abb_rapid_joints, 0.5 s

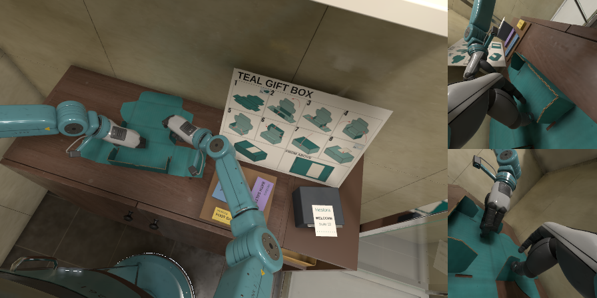R joints 50 15 -55 60 108 -33 -74, 578 22 51, 23 50 -84, 34 76 55, 13, tips 15 27 124, 15 66 126, 6 43 74. L joints 70 40 -93 90 -103 32 143, 509 120 17, 27 5 -96, -15 99 1, 13, tips 15 -27 124, 15 -66 125, 7 -43 74. Torso joints 324. Base. Camera 211 -199 797, 43 5 -90, 28 -96 8
T_ROB_R: MoveAbsJ [49.8,15.2,-54.9,60.1,108.3,-32.8,-73.7], vmax, fine, tool0;
T_ROB_R: g_MoveTo 13.2;
T_ROB_R: Set_thumb [14.8,26.5,124.3];
T_ROB_R: Set_index [15.4,66.0,125.6];
T_ROB_R: Set_middle [6.2,43.4,74.3];
T_ROB_L: MoveAbsJ [70.4,39.8,-93.5,90.2,-103.3,31.5,142.8], vmax, fine, tool0;
T_ROB_L: g_MoveTo 12.6;
T_ROB_L: Set_thumb [15.0,-27.1,124.1];
T_ROB_L: Set_index [15.1,-66.2,124.8];
T_ROB_L: Set_middle [6.6,-43.3,74.5];
Set_torso [323.8];
Set_base [0.0,0.0,0.0];

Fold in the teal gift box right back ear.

T_ROB_R: MoveAbsJ [49.4,9.1,-55.2,52.1,111.5,-31.6,-80.9], vmax, fine, tool0;
T_ROB_R: g_MoveTo 12.2;
T_ROB_R: Set_thumb [15.7,28.2,124.3];
T_ROB_R: Set_index [15.2,66.5,125.7];
T_ROB_R: Set_middle [6.4,43.4,73.7];
T_ROB_L: MoveAbsJ [69.7,38.8,-94.1,88.5,-102.8,31.7,141.7], vmax, fine, tool0;
T_ROB_L: g_MoveTo 17.6;
T_ROB_L: Set_thumb [15.9,-26.3,124.2];
T_ROB_L: Set_index [14.8,-76.1,127.9];
T_ROB_L: Set_middle [6.5,-43.3,74.5];
